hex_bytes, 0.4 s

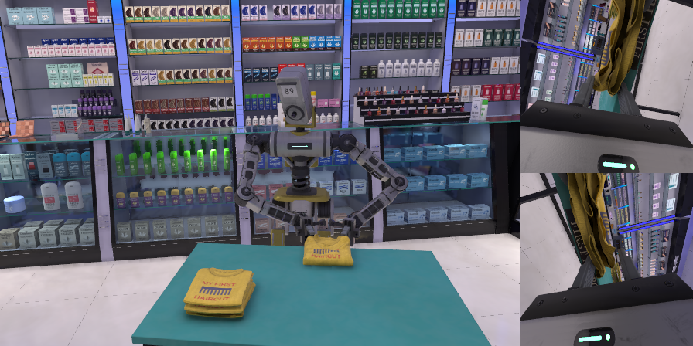R 194 654 1499, 11 -3 -99, 0 -100 3, 42. L 321 655 1480, -40 -2 -92, 0 100 -2, 42. Base. Camera 679, -1 24 97, 100 3 0

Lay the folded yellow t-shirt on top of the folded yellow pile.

7F97AA803853800817BA08018568057BA7FF7E3C0F800800800
